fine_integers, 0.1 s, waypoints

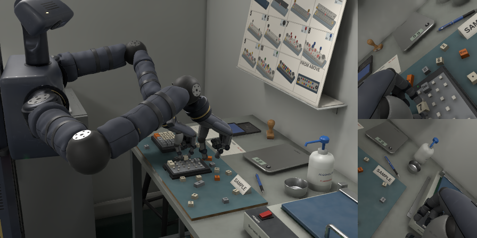R 506 -344 222, -8 -1 -100, 97 21 -9, 12, tips 15 28 124, 15 66 126, 6 43 74, -10 40 66, -21 39 60. L 520 8 55, 0 -1 -100, -99 -13 0, 5, tips 15 -32 125, 15 -61 125, 7 -43 73, -10 -41 64, -21 -39 58. Base. Camera 143 -1485 793, 21 91 -36, 97 -23 1
50597,-34377,22249,-19331,-24022,997,1151,1543,2802,12435,1481,6571,12561,618,4336,7430,-973,4040,6635,-2092,3941,5989,51986,777,5488,23536,-20719,18,525,1544,-3191,12467,1547,-6086,12518,663,-4347,7268,-1022,-4065,6416,-2124,-3906,5837,0,0,0

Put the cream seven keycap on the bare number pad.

50609,-34433,22232,-19319,-23925,820,1083,1527,2831,12450,1449,6546,12551,609,4350,7455,-979,4043,6620,-2067,3944,6001,52009,907,4999,23478,-20757,-37,903,1539,-2856,12485,1545,-6400,12529,657,-4335,7245,-947,-3999,6536,-2127,-3899,5894,-1,0,-2
